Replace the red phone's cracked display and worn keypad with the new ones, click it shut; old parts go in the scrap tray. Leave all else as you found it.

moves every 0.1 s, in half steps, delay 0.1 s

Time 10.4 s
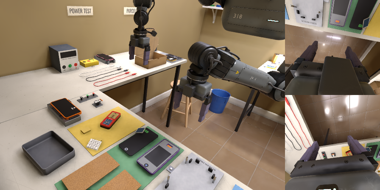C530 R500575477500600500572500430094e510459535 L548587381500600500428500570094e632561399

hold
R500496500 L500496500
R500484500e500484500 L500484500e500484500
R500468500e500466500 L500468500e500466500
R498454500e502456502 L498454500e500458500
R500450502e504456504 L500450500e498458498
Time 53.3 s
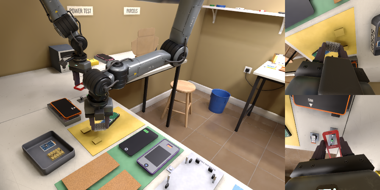C530 R432602449500600500408500540046e382494489 L467612387495598519405501469042e536546433

L521500573486430491500
L521500573488432491500
L521502573490434490500
L521508567492440490500
L518512553494452492500
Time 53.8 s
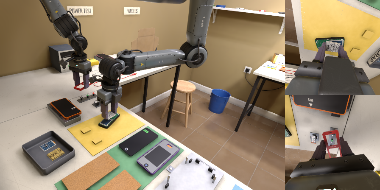C530 R432602449500600500408500540046e382494489 L473613407496600503443500418042e557547433

L512516537496468494500
L505518518500484496500
L502516506500494498500
L500506502500498500500
hold
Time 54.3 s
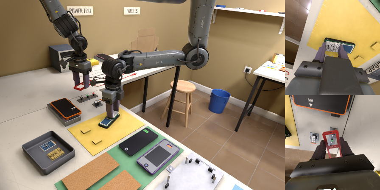C530 R432602449499600500408500540046e382494489 L475617414500600500462500408042e558547429

hold
hold
L496504502502504502500
L496508502502506504500
L498508502
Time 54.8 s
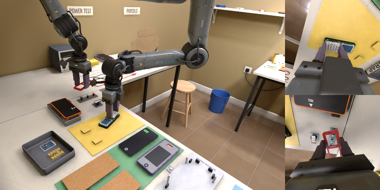C530 R432602449499600500408500540046e382494489 L474617414499600501461501408042e558547431

L500506498500500502500
L500506498
hold
L500502500
L500502500
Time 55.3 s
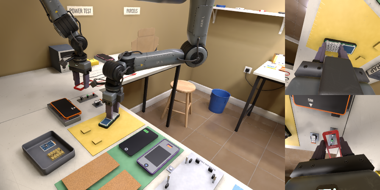C530 R432602449499600500408500540046e382494489 L474619414497600501460500408042e558546435

L500502500
hold
hold
L500502500500500500510
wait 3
L500498500
L500494500
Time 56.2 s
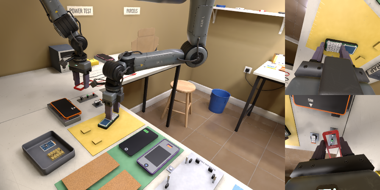C530 R432602449499600500408500540046e382494489 L474619414497600501460499408052e558546435

R504500494 L502486500
R513500485 L502474498
R527502469 L513464485
R542504452 L530454465
R555504438 L548456446
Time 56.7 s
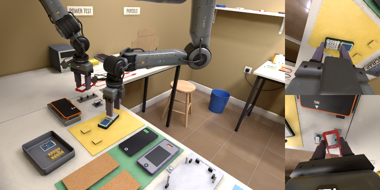C530 R436602444499600500408500540046e384495484 L476612412497600501460500408052e560546430

R561504431500502500500 L561470433500500498500
R563504429 L567482429
R561504429 L567486429500500498500
R561504429500502500500 L567486427
R563504429e563510433 L565486427
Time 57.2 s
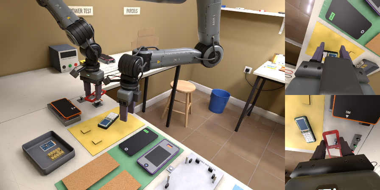C530 R453604425500600500409500541046e397501465 L494605393498600501460500408052e571544429

R561506429e565508437 L565486427498500498500
R559510431e569510445 L565486427e497498524
R553520440e564514457 L563486433e489500522
R538532458498502500500e555516472 L553488444500500498500e487502511
R521534475 L538492456e490502502
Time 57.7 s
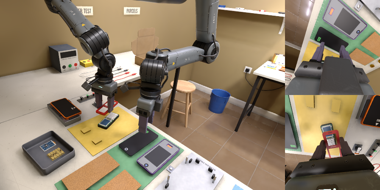C530 R469607407500600500409500542046e416505448 L512601374499600501460500408052e571543438

R509528488 L525496471e492502500
R502518496 L513498485e498500500
Le502500498
L502500498
hold
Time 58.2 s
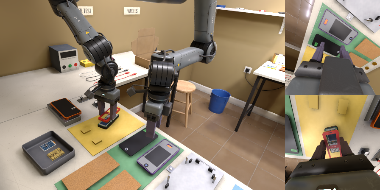C530 R470613404500600500409500543046e421508446 L516600368500600500460500408052e568544438

hold
R496508498
R494516496500498500500
R498520498
R500522500
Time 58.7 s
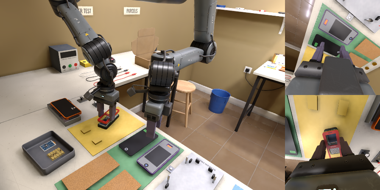C530 R470615404500600500409500542046e422508447 L517600368500600500460500408052e568544438

R500518500
R500514500
R500510500
R500508500
R500506500
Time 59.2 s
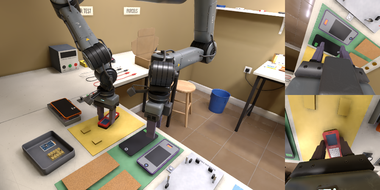C530 R470619404500600500409500542046e424510447 L517600368500600500460500408052e568544438

R500506500
R500510500
R500512500
R500516500500500500500
R500520500
R500522502
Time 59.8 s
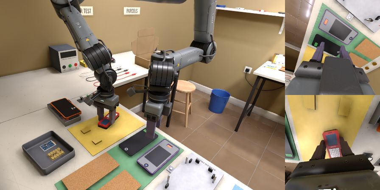C530 R470619404500600500409500541046e425510447 L516600368500600500460500408052e568543439

R500526502
hold
hold
R500516500
R500508500
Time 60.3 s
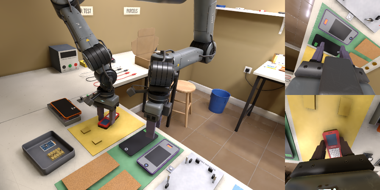C530 R470620404500600500409500541046e425510447 L516600368500600500460500408052e568543439

R500502500
R500496500 L500498500
R500494500
R500492500
R500494500
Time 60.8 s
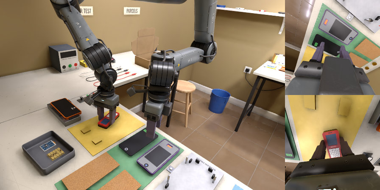C530 R470619404500600500409500542046e424510447 L517600368500600500460500408052e569544438

hold
hold
R500504500
R500508500
R500506500
R500504500
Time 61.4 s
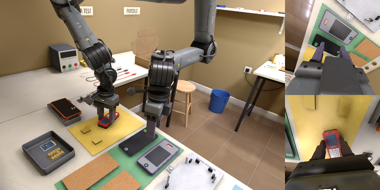C530 R470619404500600500409500542046e424510447 L517600368500600500460500408052e568544438

hold
hold
R500500500500500500516
hold
hold
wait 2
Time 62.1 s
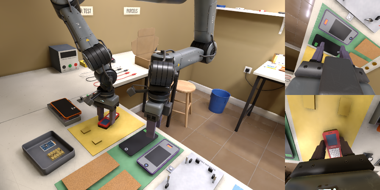C530 R470620404500600500409500542055e424510447 L517600368500600500460500408052e568544438

hold
hold
R500494500
R500484500
R500478500
R498472502
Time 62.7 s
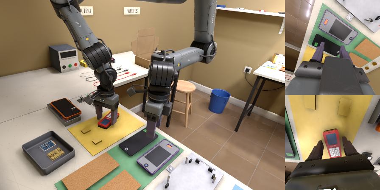C530 R470618404500600500409500542062e423510447 L517600368500600500460500408052e568544438

R494454506
R487436513
R477430521
R471432527
R471442529
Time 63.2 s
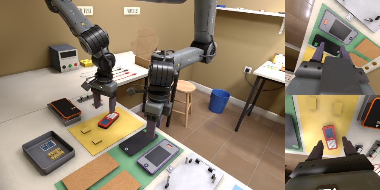C530 R467604407500600500409500542062e415503448 L517600368500600500460500408052e568544438

R475454525
R483470517e476474507
R490484510e486476499
R496494506e494486498
hold
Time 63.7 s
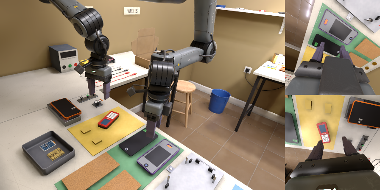C530 R461592412500600500409500542062e405496451 L517600368500600500460500408052e568543439

hold
hold
hold
hold
hold
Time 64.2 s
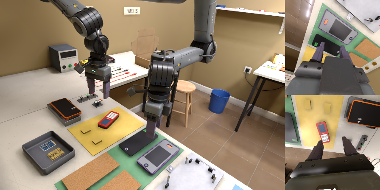C530 R461592413500600500409500542062e405495451 L517600368500600500460500408052e568543439

hold
hold
hold
hold
hold
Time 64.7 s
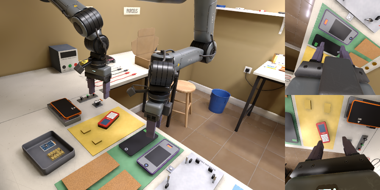C530 R461592413500600500409500542062e405496451 L517600368500600500460500408052e568543438

done
